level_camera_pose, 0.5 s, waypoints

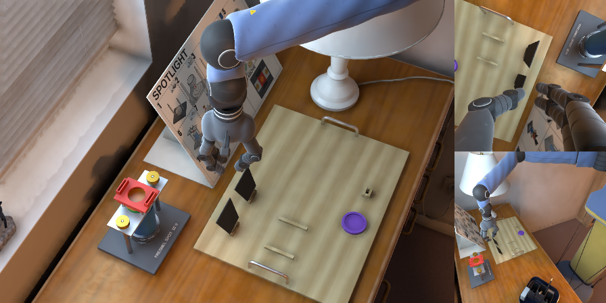R -11 1314 914, 1 100 -1, -99 1 15, 18, tips 0 -21 177, 15 19 178, -15 19 178. Base. Camera 2222, -1 81 58, 100 1 0
R497828478501600499401501515018t500500500i500500500m500500500 B500500500

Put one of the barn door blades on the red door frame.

R500839482501600499410501543018
